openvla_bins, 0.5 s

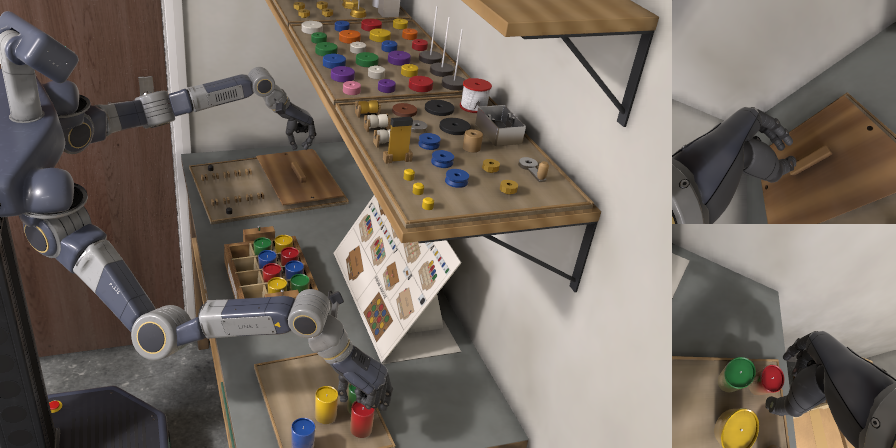R 55 343 1477, -5 83 56, 97 17 -16, 42, tips 15 7 124, 15 86 126, 6 43 74, -10 40 66, -21 39 60. L -107 -235 2259, -5 82 56, -94 15 -30, 16, tips 15 -32 124, 23 -63 125, 6 -62 125, -10 -40 66, -21 -39 60. Base. Camera 2026, 5 -83 -56

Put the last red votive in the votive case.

128 128 129 128 129 129 113 128 128 128 128 128 128 128 128 128 128 128 128 128 128 128 128 128 128 128 128 128 42 128 128 128 128 128 128 128 128 128 128 128 128 128 128 128 128 128 128
